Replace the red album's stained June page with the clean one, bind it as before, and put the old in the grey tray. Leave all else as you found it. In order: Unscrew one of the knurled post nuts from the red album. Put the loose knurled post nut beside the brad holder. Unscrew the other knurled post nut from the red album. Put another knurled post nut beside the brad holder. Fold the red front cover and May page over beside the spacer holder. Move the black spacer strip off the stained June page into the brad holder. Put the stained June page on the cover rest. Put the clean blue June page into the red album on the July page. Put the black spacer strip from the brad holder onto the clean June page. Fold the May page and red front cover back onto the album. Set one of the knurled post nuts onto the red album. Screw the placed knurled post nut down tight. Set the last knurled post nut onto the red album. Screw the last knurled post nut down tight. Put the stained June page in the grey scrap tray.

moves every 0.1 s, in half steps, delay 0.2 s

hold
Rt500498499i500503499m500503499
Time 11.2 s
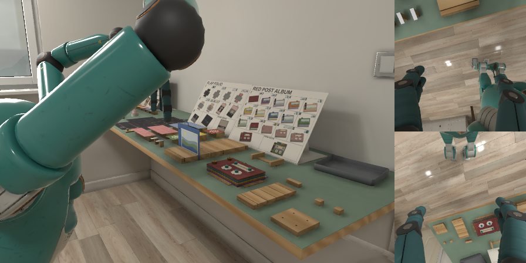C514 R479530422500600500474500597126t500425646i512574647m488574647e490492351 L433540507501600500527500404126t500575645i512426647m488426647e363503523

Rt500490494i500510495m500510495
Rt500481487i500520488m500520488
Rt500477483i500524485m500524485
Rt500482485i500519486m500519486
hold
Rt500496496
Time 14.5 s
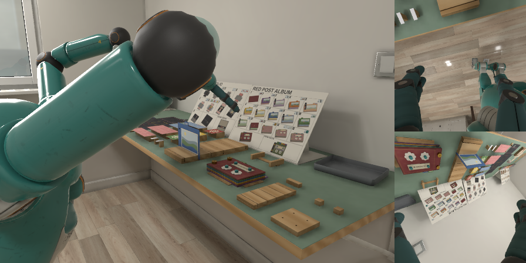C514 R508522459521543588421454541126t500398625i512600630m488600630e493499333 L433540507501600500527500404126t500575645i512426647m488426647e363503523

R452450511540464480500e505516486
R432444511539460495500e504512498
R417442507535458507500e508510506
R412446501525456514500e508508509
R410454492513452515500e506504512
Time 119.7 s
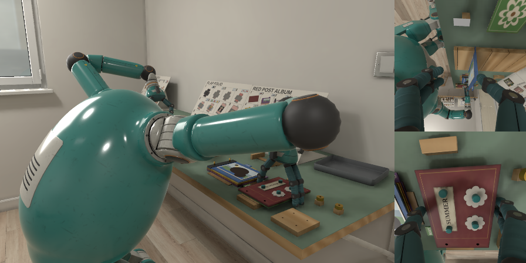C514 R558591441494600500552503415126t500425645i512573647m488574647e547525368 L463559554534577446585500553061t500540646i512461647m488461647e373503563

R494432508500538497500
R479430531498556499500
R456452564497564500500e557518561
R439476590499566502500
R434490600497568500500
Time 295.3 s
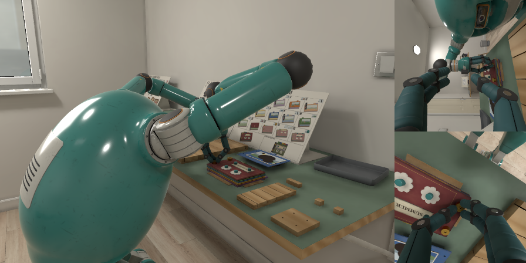C514 R516585491500600500411500546004t500486644i512508645m488507645e560506434 L504552541502496400509600497039t500529646i512472646m488472647e434526596

Rt500503500i500499500
Rt500501500m500499500
Rt500499500i500501500m500501500
Rt500498500i500502500m500502500
Rt500497500i500504500m500504500
Rt500496500i500505500m500505500
Rt500490500i500514501m500515501
Ri500513501m500514501
Rt500497501i500509501m500509501
hold
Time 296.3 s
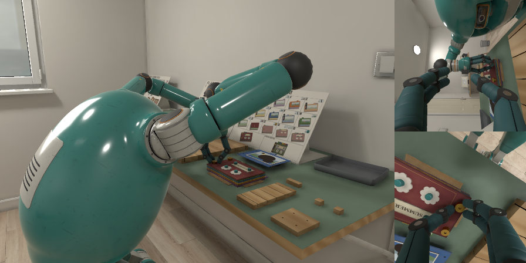C514 R516586491500600500411500546017t500479645i512514645m488514646e560506434 L504552541502496400509600497039t500529646i512472646m488472647e434526596

hold
hold
hold
R500488500t500492500i500508500m500508500
R500472500500496500500t500483500i500516500m500517500
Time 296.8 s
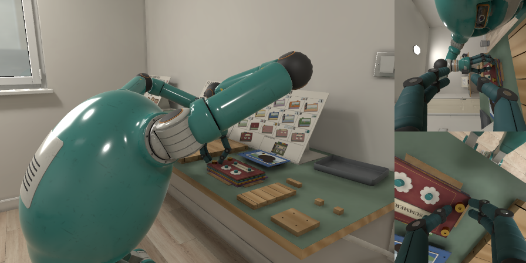C514 R516586491500600500411500546029t500476646i512523646m488523647e560506434 L504552541502496400509600497039t500529646i512472646m488472647e434525596

R508450503500484500500t500477500i500523500m500524500
R518438509500470500500t500474500i500526500m500526500
R546450522500460500500t500472500i500526500m500527500
R576470535500456500500t500473499i500527499m500526499e510514487
R593486543500454500500t500476496i500523497m500523496e512522497
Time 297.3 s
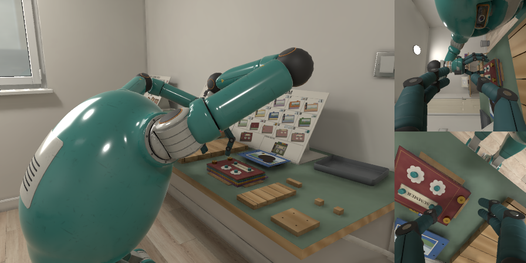C514 R518576492500600500406500535076t500453646i512546647m488546647e559504431 L504552541502496400509600497039t500529646i512472646m488472647e434525596

R596496545501454498500t500484495i500518495m500517495e514528505
R595500547501454498500t500492497i500510497e512528514
R595502547501456498500t500496498i500505498e510526520
R595502547502456497500
R590506543502454497500m500501500
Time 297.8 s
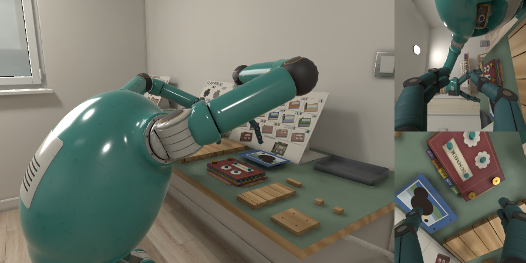C514 R541572503498600500400498493126t500420643i512579643m488578643e563510431 L504552541502497400509600497039t500529646i512472646m488472647e434526596

R573520536501454498500
R555536527500458497500
R529538515500470497500
R509528504501486498500
R499516502
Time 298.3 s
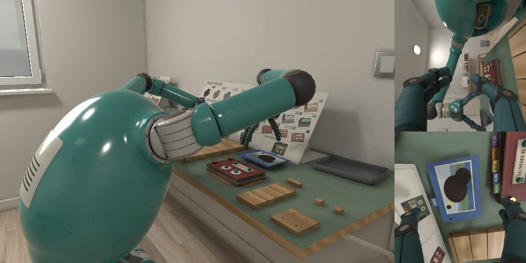C514 R563576513498600499412498453126t500418641i512580643m488580643e565518439 L504552541502497400509600497039t500529646i512472646m488472647e434525596

R498506499501498498500
R500502500
hold
hold
hold
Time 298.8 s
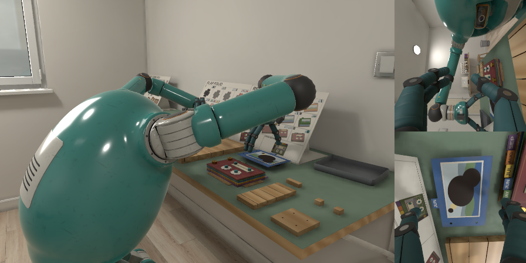C514 R564580514499600500415499447126t500418641i512580643m488580643e565520439 L504552541502496400509600497039t500529646i512472646m488472647e434525596

R499506502
R500512500
R500524500498502499500
R500532500
R500538500
R501536498
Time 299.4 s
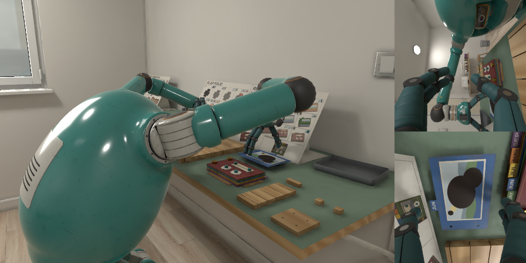C514 R564584514500600499415499447126t500418641i512580643m488580643e566522439 L504552541502496400509600497039t500529646i512472646m488472647e434525596

R500528500
R500516500
R500508500
hold
hold
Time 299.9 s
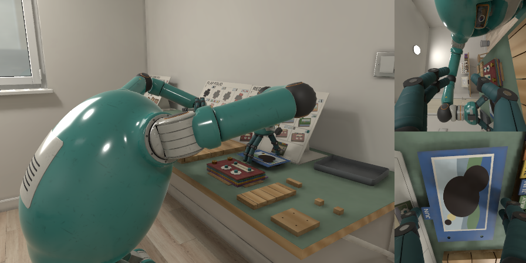C514 R564591514500600499415499447126t500418642i512580643m488580643e567525440 L504552541502497400509600497039t500529646i512472646m488472647e434525596

hold
Rt500506504i500495503m500496503
hold
Rt500506503i500495503m500495503
Rt500503501i500495502m500494502
Rt500505502m500493503
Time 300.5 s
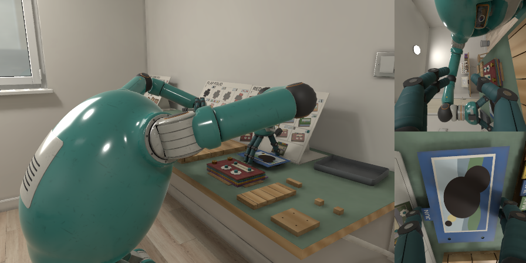C514 R564592514500600499415500447126t500422645i512577645m488578645e567525439 L504552541502496400509600497039t500529646i512472646m488472647e434525596

Rt500517505i500487504m500485505
Rt500530507i500479506m500477506
Rt500532507i500477506m500475506
Rt500532507i500476507m500474506
Rt500528507i500479506m500477506
Rt500524506i500482505m500481505
Rt500522506i500484505m500483505
Rt500521506i500485505m500484505
R500500500t500520506i500486505m500485505
R500496500t500519506
R500490500t500521506i500484505m500483505
R500482500t500526506i500480505m500479505e496484499
R500472500
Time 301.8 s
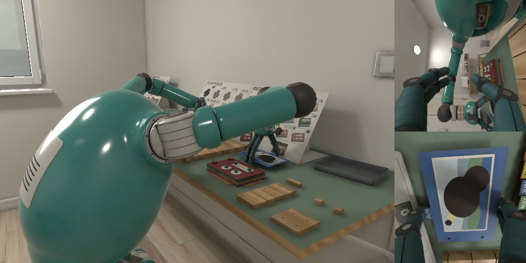C514 R564591514500600499415499447126t500425645i512575646m488575646e567525440 L504552541502496400509600497039t500529646i512472646m488472647e434525596

R500462500i500482505m500480505
R508452489500498500500t500523506i500484505m500483505
R525446471500494500500t500520506i500486505m500485505
R542454451500492500500t500518505i500488504m500487504
R559472432500494500500t500517505i500488504
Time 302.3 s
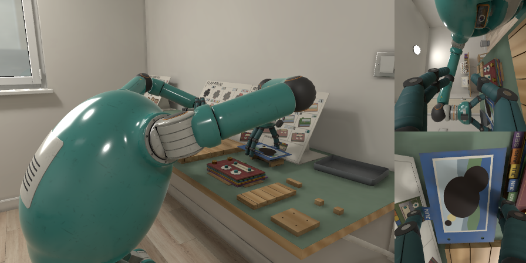C514 R565582513500600499415499447126t500425645i512574646m488574646e566521438 L504552541502496400509600497039t500529646i512472646m488472647e434526596

R569486419500494500500t500519506i500487505m500485505
R571492416500494500500
R570492418500494500500e499500429
R570492418500494500500i500486504
R570490418501492498500
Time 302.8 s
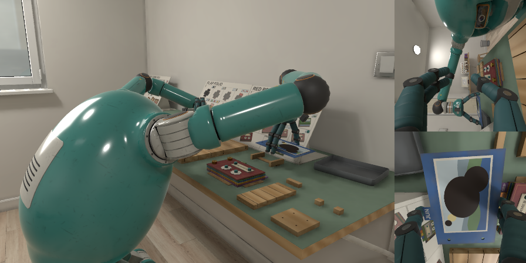C514 R581575494500600500419499442126t500425645i512575646m488575646e567520421 L504552541502496400509600497039t500529646i512472646m488472647e434526596

R571492416500494500500t500526506i500481505m500479505
R564492426500494500500t500525506i500482505m500480505
R553492437500494500500t500524506i500483505m500481505
R540494455498494499500t500522506i500485505m500483505
R525498471t500520506i500486504m500484505
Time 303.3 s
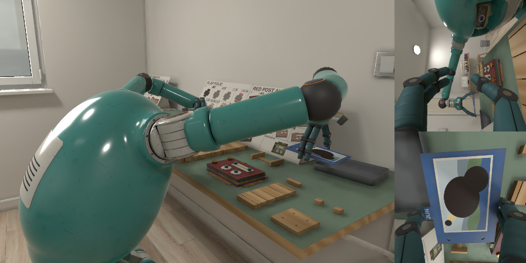C514 R599573472499600501423499437126t500425645i512574646m488574646e566521405 L504552541502497400509600497039t500529646i512472646m488472647e434525596

R514498485t500519506i500487504m500485505
R506498492
hold
R500500500
hold
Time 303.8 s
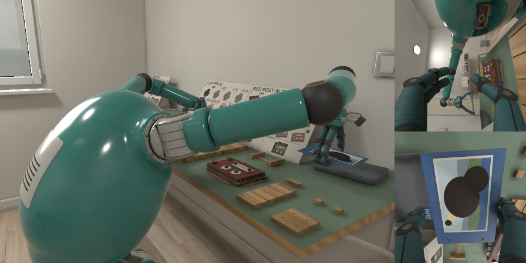C514 R606572464499600500424499435126t500425645i512574646m488574646e565522402 L504552541502496400509600497039t500529646i512472646m488472647e434525596

hold
B501500500
B509498500
B520496500
B527495500
B523496500
hold
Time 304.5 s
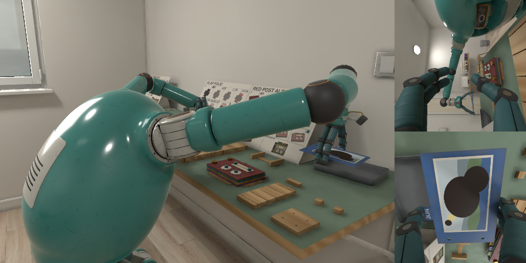C514 R609571465500600500424500435126t500425645i512574646m488574646e569522403 L507551542502497400509600497039t500529646i512472646m488472647e438525598

hold
R492494497501500498500
hold
hold
hold
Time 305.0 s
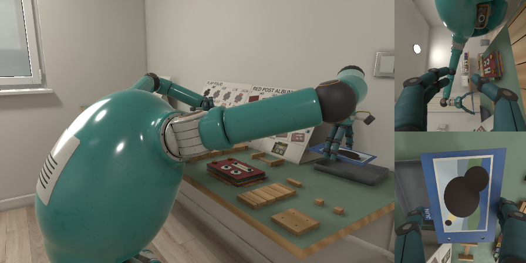C514 R614571468499600500424500435126t500425645i512574646m488574646e574522406 L512552545502497400509600497039t500529646i512472646m488472647e443525600

hold
R498498499
hold
hold
R505500506502500497500
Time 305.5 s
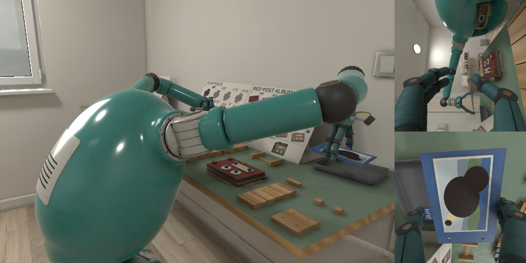C514 R615572468499600500424499435126t500425645i512574646m488574646e574522406 L513552545502496400509600497039t500529646i512472646m488472647e443525600

R515502514504500495500
R526506525504500495500
R538510536505500494500
R550512550505500494500t500521506m500484505
R560514560505500494500
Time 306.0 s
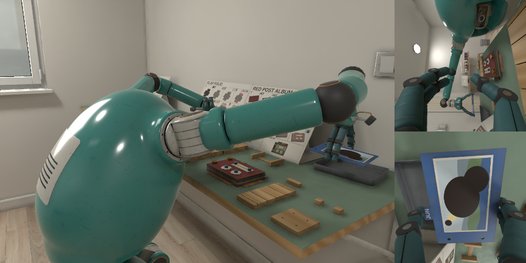C514 R618572471502600502424503435126t500425645i512574646m488574646e575523408 L513552545502497400509600497039t500529646i512472646m488472647e443525600

R563524563505500494500
R559534558505500494500
R541546539506500492500
R519554517506500492500
R506546505
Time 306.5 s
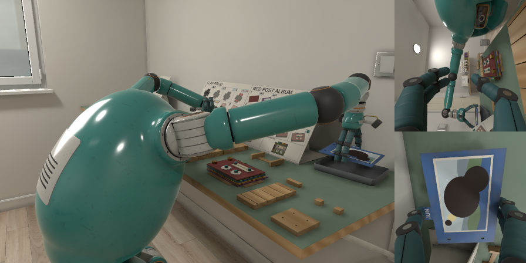C514 R633578486507600507425509435126t500425645i512575646m488574646e578527428 L513552545502497400509600497039t500529646i512472646m488472647e443525600

R502532501
R500518500
R500510500
R500504500
R500502500
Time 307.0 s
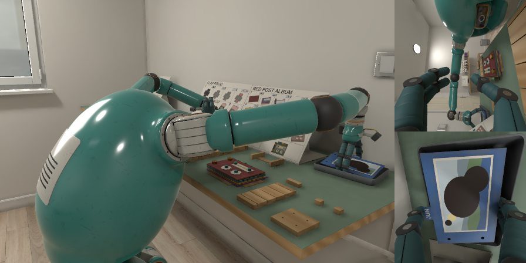C514 R636589489510599509425514435126t500425645i512575646m488574646e579532428 L513552545502496400509600497039t500529646i512472646m488472647e443525600

hold
hold
R502500501t500510504i500494503m500492503
Rt500499500i500500501m500500501
R500500503t500499499i500501499m500501499
R503500502t500498499i500502499m500502499
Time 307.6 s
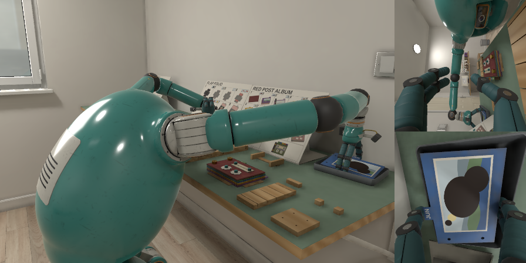C514 R636589489510599509425514435126t500424645i512576646m488575646e579533428 L513552545502496400509600497039t500529646i512472646m488472647e443525600

Rt500497498i500503498m500503498
hold
Rt500499499m500502499
hold
R500500500
R499496504495500504500
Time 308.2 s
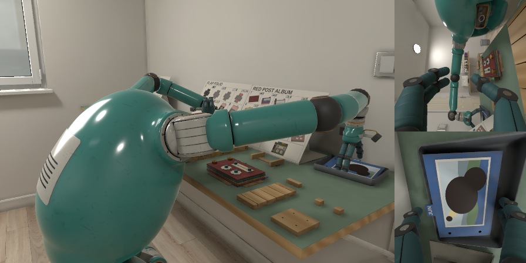C514 R637589489510599509425514435126t500420643i512579644m488578644e579533429 L513552545502496400509600497039t500529646i512472646m488472647e443525600

R497494508490500510500
R498492506488500513500
R503492502488500513500
R508492503488500513500
R503494502489500512500
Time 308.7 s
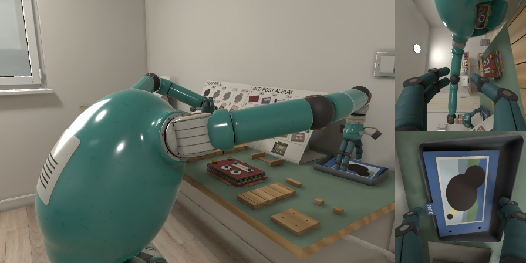C514 R636588490503600502424503435126t500421643i512579644m488579644e578533438 L513552545502496400509600497039t500529646i512472646m488472647e443525600

R493498500491500508500m500499500
R489500494
R493500490
R491500488i500499500
R490498493
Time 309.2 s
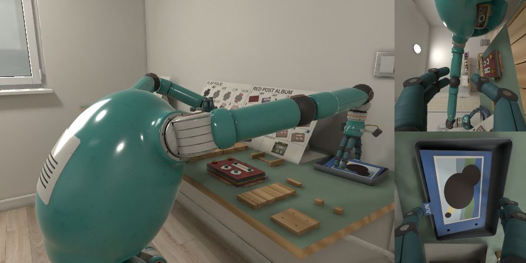C514 R635586489495600495425493435126t500420643i512579644m488578644e574535455 L513552545502496400509600497039t500529646i512472646m488472647e443525600

R492496494
R492498494
R492500494
R493500492
R494500495
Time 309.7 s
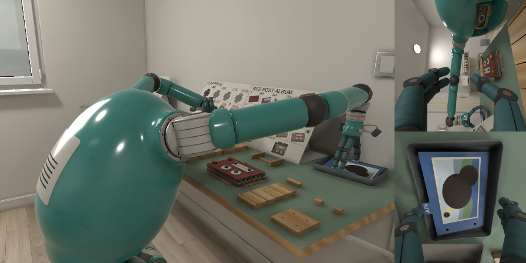C514 R633586487495600495425493435126t500420643i512578644m488578644e577533445 L513552545502496400509600497039t500529646i512472646m488472647e443525600

R495500496
R497500498
hold
hold
R500490500
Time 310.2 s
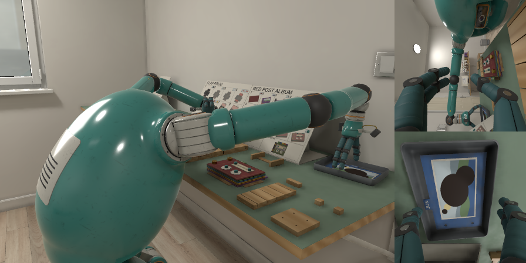C514 R632586486495600495425493435126t500420643i512578644m488578644e578532441 L513552545502496400509600497039t500529646i512472646m488472647e443525600

R500476500
R498456499
R494442495
R487438490
R484442485
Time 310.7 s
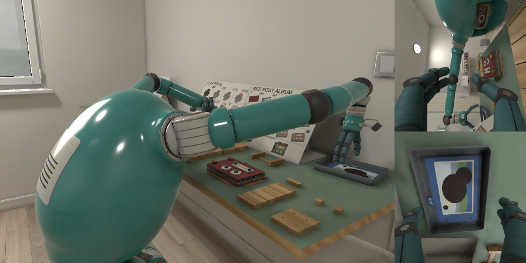C514 R631579486495600495424493435126t500420643i512578644m488578644e577530441 L513552545502496400509600497039t500529646i512472646m488472647e443525600

R485458486
R490474490
R495488496
R498496499
hold
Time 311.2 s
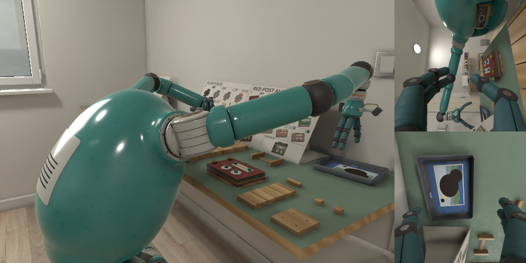C514 R628568483495600495424493435126t500420643i512578644m488578644e576524437 L513552545502496400509600497039t500529646i512472646m488472647e443525600

hold
R500500500
hold
hold
hold
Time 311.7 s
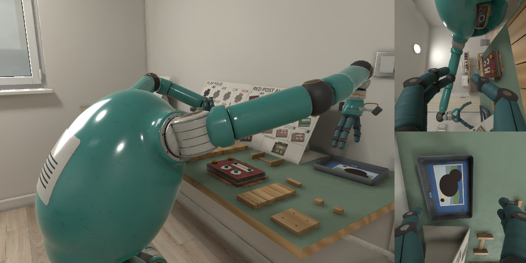C514 R628567483495600495424493435126t500420643i512578644m488578644e576523437 L513552545502496400509600497039t500529646i512472646m488472647e443525600

hold
hold
hold
hold
hold
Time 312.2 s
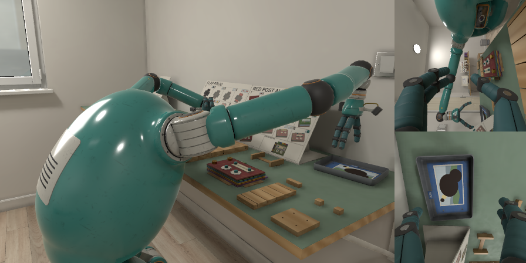C514 R628567483495600495424493435126t500420643i512578644m488578644e576523437 L513552545502496400509600497039t500529646i512472646m488472647e443525600

done
